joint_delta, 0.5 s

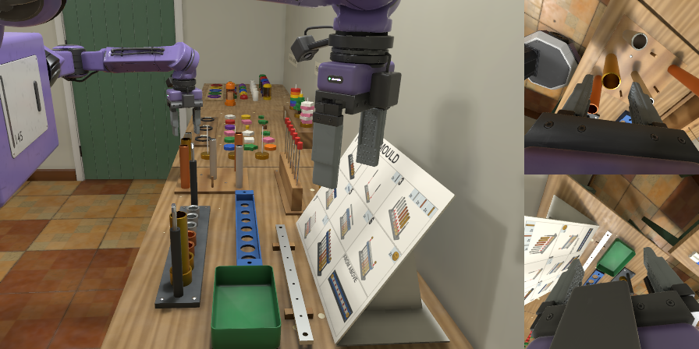R joints 135 31 32 63 104 104 -153, 602 -350 329, 0 0 -100, -77 -64 0, 94. L joints 144 95 38 114 -55 -114 -16, 409 446 167, 0 0 -100, 96 27 0, 55. Torso joints 761. Base. Camera 408 -809 498, 17 92 -35, 98 -18 2

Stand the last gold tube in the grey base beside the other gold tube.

L480504466500442568465487 B500500500
